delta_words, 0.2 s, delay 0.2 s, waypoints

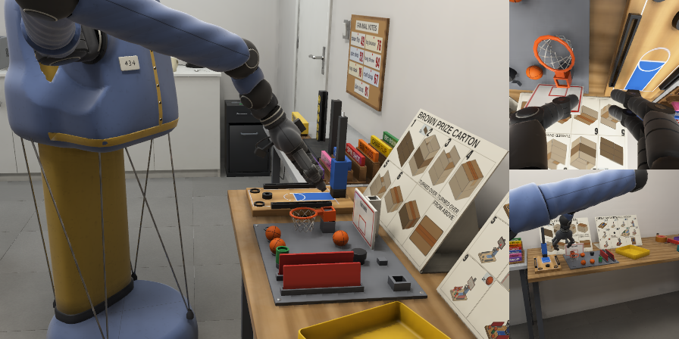R 160 423 1242, 58 81 8, -12 -1 99, 53, tips 0 -38 176, 15 37 178, -15 37 178. Base. Camera 534, 1 31 95, 100 -2 0

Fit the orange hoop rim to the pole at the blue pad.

R left 6 down 23 near 67 tipright 3 close 1t500500500i500500500m500499500 B501500500
